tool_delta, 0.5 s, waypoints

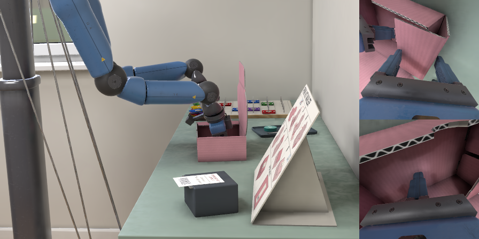R 136 499 1936, 26 91 33, 1 -34 94, 0. L 117 439 2065, 34 83 -44, 1 47 88, 78. Base. Camera 517, -1 20 98, 100 4 0

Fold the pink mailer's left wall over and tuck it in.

R502497507500500500504 L500493526459492517490 B500500500
